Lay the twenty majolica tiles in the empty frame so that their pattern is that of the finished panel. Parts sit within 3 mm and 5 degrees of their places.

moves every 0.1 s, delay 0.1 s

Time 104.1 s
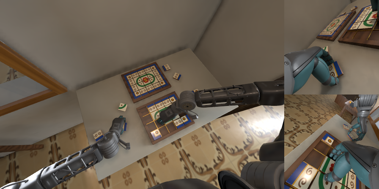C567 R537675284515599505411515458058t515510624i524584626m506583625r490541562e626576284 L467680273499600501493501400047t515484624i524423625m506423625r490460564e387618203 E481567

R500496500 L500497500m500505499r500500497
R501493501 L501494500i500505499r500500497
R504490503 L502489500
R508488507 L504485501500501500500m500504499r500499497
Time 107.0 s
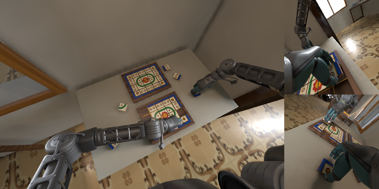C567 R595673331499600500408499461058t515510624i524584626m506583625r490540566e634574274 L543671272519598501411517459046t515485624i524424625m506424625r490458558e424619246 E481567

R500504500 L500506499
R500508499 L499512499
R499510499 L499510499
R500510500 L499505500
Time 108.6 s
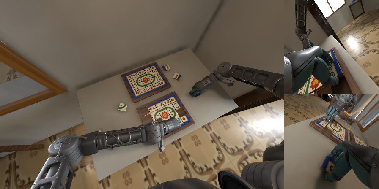C567 R595679331499600500408499461054t515512624i524581626m506581625r490540566e632576277 L543676271516598508410518459046t515485624i524423625m507423625r490458558e424623243 E481567

Rt500504500i500495500m500495500 L500500500t500503500i500497500m500497500
Rt500504500i500495500 Lt500505500i500495500m500495500
Rt500502500i500499500m500499500
Rt500507499i499498499m500499499r500500498 Lt500504500
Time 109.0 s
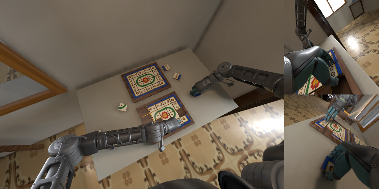C567 R595679331499600500408499461047t515514624i524577626m506577625r490540566e632576277 L543676271516598508410518459053t515487624i524419625m507419625r490458558e424623243 E481567

Rt501508499m500498499r500500497 Lt500504500
Rt501508499i500496499m500496499 Lt500504500
Rr500500497
Ri500495500r500500497 L500500500t500504500
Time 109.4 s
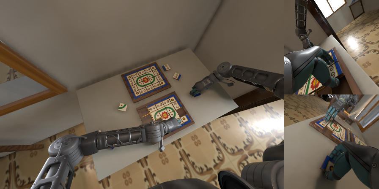C567 R595679331499600500408499461046t515516624i524577625m506577625r490540563e632576277 L543676271516598508410518459056t515489624i524418625m507418625r490458558e424623243 E481567

R500497500 L499496500
R499494500r500501497 L498491500500499500500
R499490500500501500500 L494487502500497500500t500499500m500499500r500501503
R497487499499502500500 L487486505500494500500t500498500i500499500r500501505
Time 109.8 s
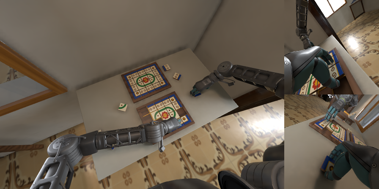C567 R594678331499600500408499461046t515516624i524577626m506577625r490541559e632576276 L542673271516598508411518458060t515493624i524418625m507418625r490458558e424622243 E481567

R491483497499504500500t500507499r499501499 L478489508499490501500r500501506
R485480495500507501500 L471493509499487501500t500498500r500501505e481501489
R479483492500510501500 L466497509499484501500e479502484
R474489490499512501500 L463499509499483502500
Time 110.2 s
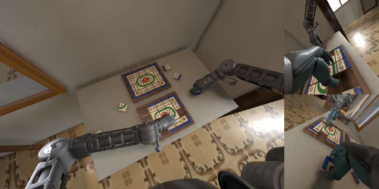C567 R590670329498600500405498469046t515515624i524577626m506577625r489542558e635573271 L532669275514599509419516444058t515490624i524417625m507417625r490460565e417622240 E481567

R469494489499515501500 L462500508499482502500r500500501
R466498488499517501500 L461500507499482502500
R465499487499517502500 L461500505499482501500
R465499487499516502500 L461501504499483501500
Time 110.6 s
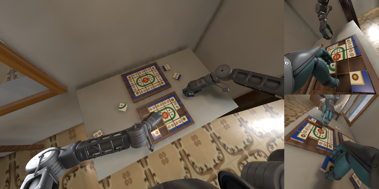C567 R576668324497600499400497492046t515515624i524577626m506577625r489542558e638572266 L515669278508599510437513424058t515490624i524417625m507417625r490460566e408624230 E481567

R465499487499516502500 L461501502499483502500e482499480
R465499487499517501500 L461500501499482502500e483497482
R465499487499517501500 L461500499498482501500
R466499487500517502500 L461500498498483501500
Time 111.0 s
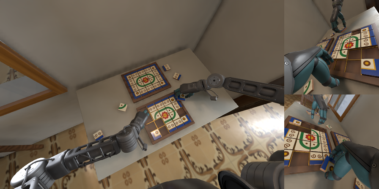C567 R561668319495600498402496517046t515515624i524577626m506577625r489542558e639572264 L498669279504599510459511410058t515490624i524417625m507417625r490460566e400624221 E481567

R469500488500515502500 L466500497499485501500
R473499490500513502500 L471500497499487501500
R476499491499512501500 L473501497499488500500
R477499491499511501500 L473500496499488500500e489494487
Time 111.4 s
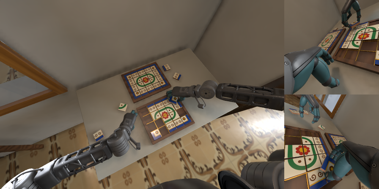C567 R548667314493600500408493537046t515515624i524577626m506577625r489542558e639573266 L483669278501600509480509402058t515490624i524417625m507417625r490460566e394623212 E481567

R476500490500511501500 L473500494498488501500
R475500490500512501500 L472500494499488501500
R472499490500514501500 L468500492499486500500
R468499489500516501500e488519514 L463500490498484500500
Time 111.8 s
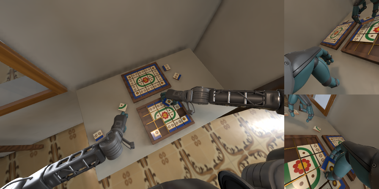C567 R537667310492600500415493553046t515515624i524577626m506577625r489542558e636575270 L471669276500600507498507400058t515490624i524417625m507417625r490460566e389620206 E481567

R465499488500517501500 L461500488498483500500
R465499488500517502500 L460501486498482500500
R465499488501517502500 L459501484498482500500e485482478
R465499487501517501500 L459500483498483500500e484479479
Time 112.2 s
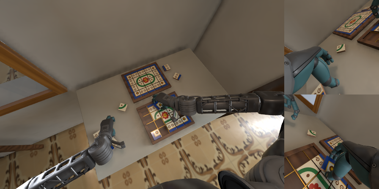C567 R522667305490599503431491572046t515515624i524577626m506577625r489542558e629584277 L453669270499600504525504403058t515490624i524417625m507417625r490460566e384615196 E481567

R466499488501516501500 L461501483498484500500e487480479
R469501488501515501500 L465503483498485499500e489481480
R475504490500512501500 L471505485499487499500
R480506492500510501500 L476508487499490500500
